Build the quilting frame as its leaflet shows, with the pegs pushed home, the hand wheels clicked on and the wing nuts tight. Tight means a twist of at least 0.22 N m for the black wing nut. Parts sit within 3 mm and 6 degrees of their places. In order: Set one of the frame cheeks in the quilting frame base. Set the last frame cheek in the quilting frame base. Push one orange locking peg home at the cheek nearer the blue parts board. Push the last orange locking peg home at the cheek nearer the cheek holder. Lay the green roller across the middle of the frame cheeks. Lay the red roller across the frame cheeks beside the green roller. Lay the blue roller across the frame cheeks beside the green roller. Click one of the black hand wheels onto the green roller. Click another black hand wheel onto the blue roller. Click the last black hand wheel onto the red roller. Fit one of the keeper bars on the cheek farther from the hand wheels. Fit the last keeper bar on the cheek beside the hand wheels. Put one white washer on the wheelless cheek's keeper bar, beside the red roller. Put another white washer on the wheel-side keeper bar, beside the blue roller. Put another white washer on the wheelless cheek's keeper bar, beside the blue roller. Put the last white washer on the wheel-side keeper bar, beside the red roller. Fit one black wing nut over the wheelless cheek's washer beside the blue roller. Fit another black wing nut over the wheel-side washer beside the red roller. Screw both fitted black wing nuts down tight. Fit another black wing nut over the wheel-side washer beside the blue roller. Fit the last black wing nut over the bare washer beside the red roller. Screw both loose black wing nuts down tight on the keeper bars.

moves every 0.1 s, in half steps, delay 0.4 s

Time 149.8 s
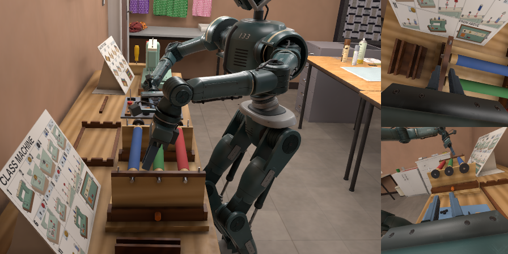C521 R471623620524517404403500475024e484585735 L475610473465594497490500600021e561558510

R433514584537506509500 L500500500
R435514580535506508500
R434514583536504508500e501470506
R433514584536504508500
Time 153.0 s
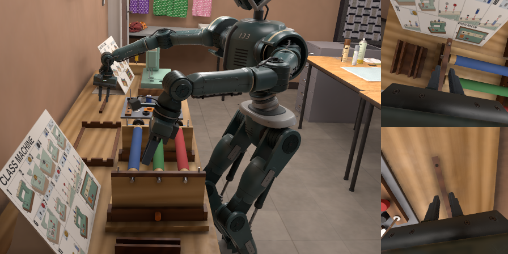C521 R396650714489599500401489493024e471568725 L475608473465594497490500600021e560556510

R500500500
R500500500500500500476
R500500500
hold
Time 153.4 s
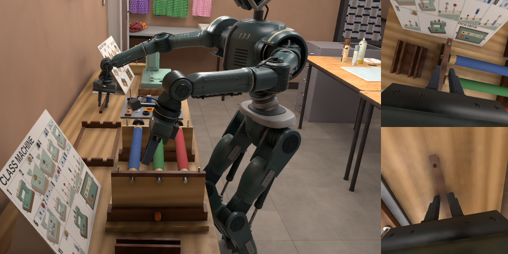C521 R395656714489599500401489493024e470572721 L475608473465594497490500600021e560556510

hold
hold
hold
R502484499
R504464498
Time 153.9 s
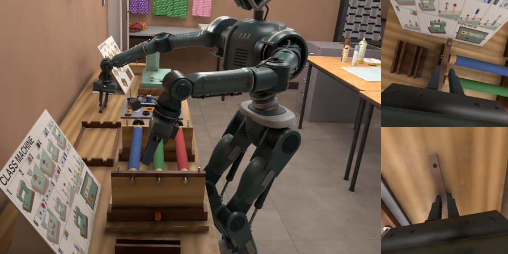C521 R395656714489599500401489493013e470572721 L475608473465594497490500600021e560556510

R510440493500498500500
R520428482500494500500
R534438454501486497500
R547456426503478497500e511468524
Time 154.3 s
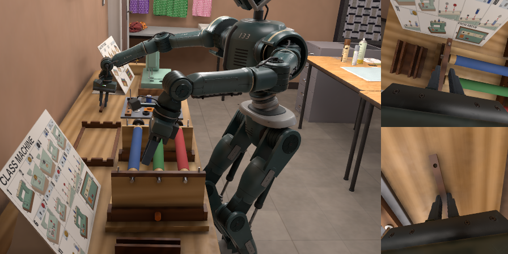C521 R395654714489599500401489493013e470571722 L475608473465594497490500600021e560556510

R555470409503472497500e506472513
R557474408503472497500
R557476408503472497500
R556478406503472497500
